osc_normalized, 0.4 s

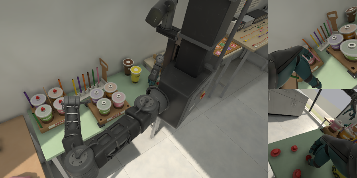R 332 -286 36, 0 0 -100, -17 99 0, 20, tips 15 29 124, 23 63 125, 6 64 125, -10 40 66. L 450 364 222, 0 0 -100, -94 34 0, 89, tips 14 5 124, 24 -98 126, 6 -99 125, -10 -40 66. Base. Camera -206 662 1151, 41 -53 -74, -75 -66 6

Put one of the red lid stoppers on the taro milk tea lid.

[-0.004, -0.003, -0.028, 0.000, 0.000, 0.000, 0.83, 0.001, 0.016, 0.000, 0.000, -0.038, 0.001, 0.000, -0.045, 0.001, 0.000, 0.000, 0.000, 0.000, 0.000, 0.000, 0.000, 0.000, 0.000, -0.85, 0.000, 0.000, 0.000, 0.000, 0.000, 0.000, 0.000, 0.000, 0.000, 0.000, 0.000, 0.000, 0.000, 0.000, 0.000]
